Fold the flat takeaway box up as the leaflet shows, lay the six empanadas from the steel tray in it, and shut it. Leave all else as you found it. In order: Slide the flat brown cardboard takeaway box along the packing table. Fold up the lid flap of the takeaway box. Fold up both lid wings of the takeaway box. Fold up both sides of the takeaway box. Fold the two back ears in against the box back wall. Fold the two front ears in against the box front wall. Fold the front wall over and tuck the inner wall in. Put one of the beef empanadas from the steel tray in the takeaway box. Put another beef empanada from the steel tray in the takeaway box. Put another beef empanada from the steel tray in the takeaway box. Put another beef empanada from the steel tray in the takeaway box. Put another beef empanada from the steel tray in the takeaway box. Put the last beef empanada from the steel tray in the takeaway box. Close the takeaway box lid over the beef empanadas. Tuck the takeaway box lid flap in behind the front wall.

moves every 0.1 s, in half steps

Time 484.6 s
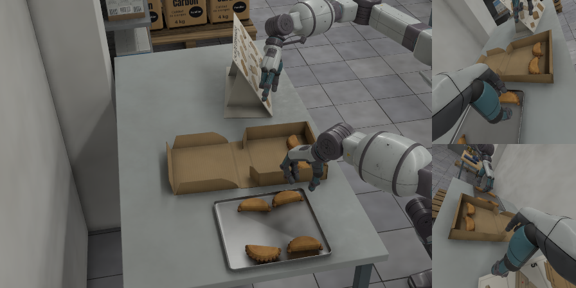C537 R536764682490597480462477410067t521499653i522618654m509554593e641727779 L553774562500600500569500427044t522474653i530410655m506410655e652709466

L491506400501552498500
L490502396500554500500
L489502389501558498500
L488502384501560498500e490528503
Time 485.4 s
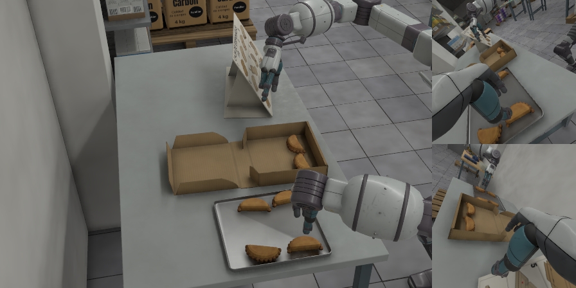C537 R536763682490597480462477410067t521499653i522618654m509554593e641728779 L549775523499600502504502400044t522474653i530410655m506410655e653725464

L499500485
hold
L500502500499500497500
hold
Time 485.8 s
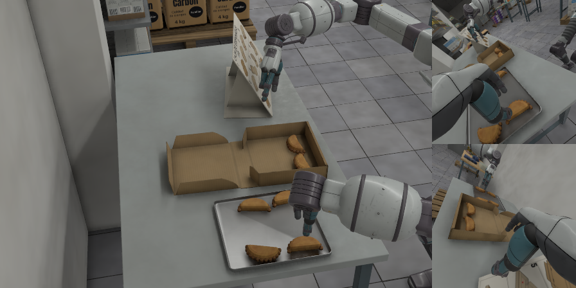C537 R536764682490597480462477410067t521499653i522618654m509554593e641727779 L549775522500600501502501400044t522474653i530410655m506410655e652725465

hold
L502530501500494500500t500502500i500498500m500498500
L502560501499490502500t500503500i500497500m500497500
L503572499497490501500t500503500
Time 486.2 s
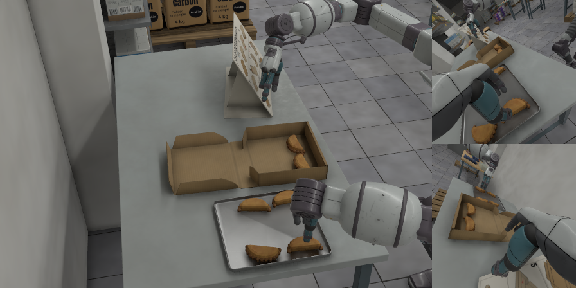C537 R536764682490597480462477410067t521499653i522618654m509554593e641727779 L550783522500600500507500400048t522476653i530408655m506407655e653727464

L501558498500492500500e508516495
L502546501500496500500
L502536501t500499500
L502528501i500501500m500501500
